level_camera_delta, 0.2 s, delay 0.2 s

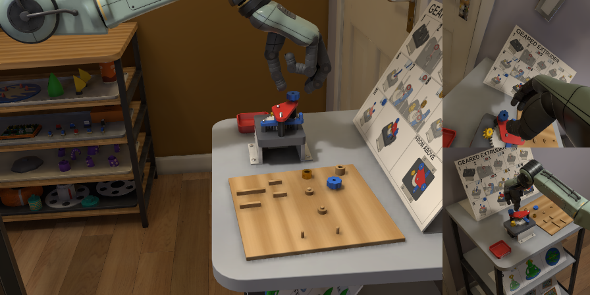R 122 334 920, 0 100 0, 98 0 -19, 34, tips 20 30 149, 31 82 150, 8 83 150, -13 49 80. Camera 483, -3 45 89, 100 7 0

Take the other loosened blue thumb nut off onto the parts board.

R497497516500530500501t499499501i500500500m500500500r500500500
